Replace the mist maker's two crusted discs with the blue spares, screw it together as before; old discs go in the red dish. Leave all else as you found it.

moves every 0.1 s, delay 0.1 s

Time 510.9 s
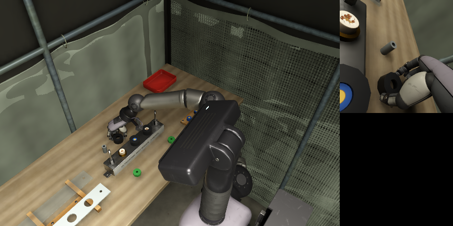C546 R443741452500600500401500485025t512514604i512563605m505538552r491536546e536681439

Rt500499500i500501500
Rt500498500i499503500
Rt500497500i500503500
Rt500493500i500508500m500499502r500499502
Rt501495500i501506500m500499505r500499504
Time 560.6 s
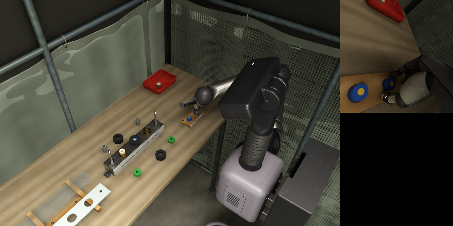C546 R528739490500600500501500600019t513517604i513561605m505536562r492534555e602678475

Rt500504499i500496499
Rt500506498i501493497m500500498r500500498
Rt501509497i502490496m500500497
R500495499r500500497
R500487499t501510498i501491498m500500497
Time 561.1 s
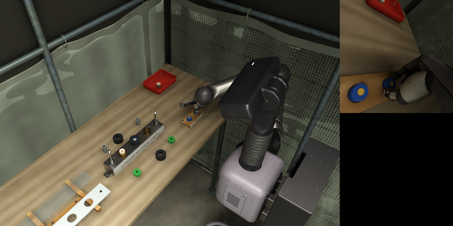C546 R528738490500600500501500600009t513524604i513553605m505536560r492534554e602678475

R495477493501497500500m500500497r500500498
R488467482500493500500r500500498e497493498
R479462468500486500500m500500497r500500498e489486497
R469462454500480500500e480477494
R460464447500476500500m500500498r500500498e471467490
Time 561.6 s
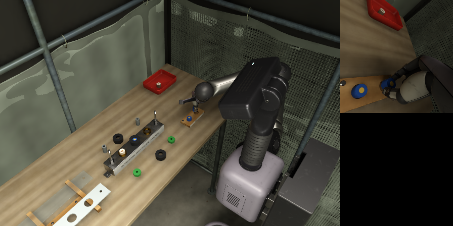C546 R525729485500600500494500600008t513524604i513553605m505536556r492534551e601676474

R452467445500474500500e463463487
R445469449500474500500m500501498r500501498e457465485
R439470456500473500500e453471485
R433473463499473500500e450478486
R428476469499473500500
